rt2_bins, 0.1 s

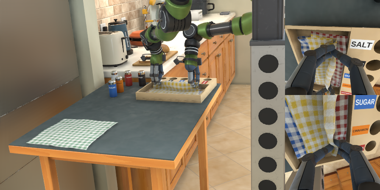R 224 -227 47, 0 -20 -98, -5 -98 20, 0, tips 0 -5 142, 12 6 145, -12 8 145. L 410 -253 50, 2 15 -99, -13 -98 -15, 0, tips 0 4 142, 12 -2 144, -12 -6 145. Base. Camera -188 1393 525, 37 -88 -29, -93 -36 -9

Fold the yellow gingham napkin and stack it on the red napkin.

0 128 128 128 128 128 128 255 128 128 128 128 128 128 128 128 128 128 128 130 127 128 128 255 128 128 128 128 128 128 128 128 128 128 128 128
